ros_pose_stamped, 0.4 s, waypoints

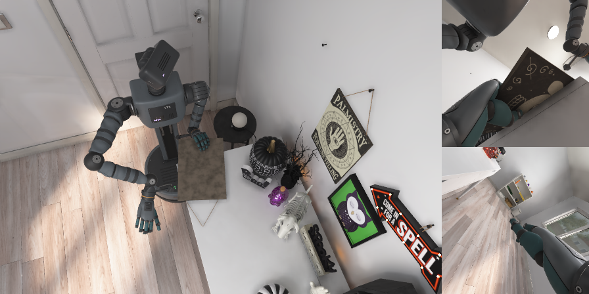R 529 -207 804, 24 -39 -89, 94 -12 31, 0, tips 65 96 80, 23 80 105, 5 84 111, -13 79 106, -31 68 91. L 204 152 765, 100 10 1, 1 0 -100, 5, tips 15 -36 125, 21 -56 126, 4 -56 126, -13 -56 122, -28 -56 110. Camera 984 -20 2317, -44 16 -89, 30 96 2
right_pose: {position: {x: 0.5293, y: -0.2069, z: 0.8040}, orientation: {x: 0.747, y: 0.621, z: -0.034, w: 0.235}}
right_gripper: {position: 0.0000}
right_thumb: {thumb_x: 0.0646, thumb_y: 0.0956, thumb_z: 0.0796}
right_index: {index_x: 0.0232, index_y: 0.0803, index_z: 0.1045}
right_middle: {middle_x: 0.0050, middle_y: 0.0838, middle_z: 0.1113}
right_ring: {ring_x: -0.0129, ring_y: 0.0787, ring_z: 0.1056}
right_little: {little_x: -0.0313, little_y: 0.0685, little_z: 0.0908}
left_pose: {position: {x: 0.2035, y: 0.1522, z: 0.7653}, orientation: {x: -0.522, y: 0.474, z: -0.475, w: 0.527}}
left_gripper: {position: 0.0047}
left_thumb: {thumb_x: 0.0152, thumb_y: -0.0363, thumb_z: 0.1245}
left_index: {index_x: 0.0211, index_y: -0.0555, index_z: 0.1262}
left_middle: {middle_x: 0.0040, middle_y: -0.0565, middle_z: 0.1257}
left_ring: {ring_x: -0.0128, ring_y: -0.0562, ring_z: 0.1218}
left_little: {little_x: -0.0281, little_y: -0.0557, little_z: 0.1099}

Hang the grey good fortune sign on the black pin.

right_pose: {position: {x: 0.5027, y: -0.2885, z: 0.8336}, orientation: {x: 0.764, y: 0.623, z: -0.015, w: 0.170}}
right_thumb: {thumb_x: 0.0643, thumb_y: 0.0961, thumb_z: 0.0794}
right_index: {index_x: 0.0231, index_y: 0.0795, index_z: 0.1050}
right_middle: {middle_x: 0.0050, middle_y: 0.0840, middle_z: 0.1113}
right_little: {little_x: -0.0318, little_y: 0.0685, little_z: 0.0910}
left_pose: {position: {x: 0.2034, y: 0.1520, z: 0.7640}, orientation: {x: -0.523, y: 0.474, z: -0.476, w: 0.525}}
left_gripper: {position: 0.0000}
left_thumb: {thumb_x: 0.0192, thumb_y: -0.0678, thumb_z: 0.1090}
left_index: {index_x: 0.0192, index_y: -0.0351, index_z: 0.1171}
left_middle: {middle_x: 0.0041, middle_y: -0.0467, middle_z: 0.1208}
left_ring: {ring_x: -0.0118, ring_y: -0.0515, ring_z: 0.1200}
left_little: {little_x: -0.0269, little_y: -0.0521, little_z: 0.1089}
